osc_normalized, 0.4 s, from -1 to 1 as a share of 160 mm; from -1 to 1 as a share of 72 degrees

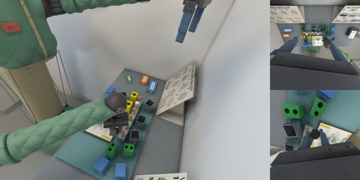R 783 -12 129, 0 0 -100, -70 -71 0, 30. L 912 158 609, 0 0 -100, 0 -100 0, 110. Base. Camera 1001 -279 740, -35 64 -68, 82 56 11

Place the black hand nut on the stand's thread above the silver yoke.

[-0.467, 0.177, 0.115, 0.000, 0.002, 0.137, 0.61, 0.000, 0.000, 0.000, 0.000, 0.000, 0.000, -1.00, 0.000, 0.000, 0.000]
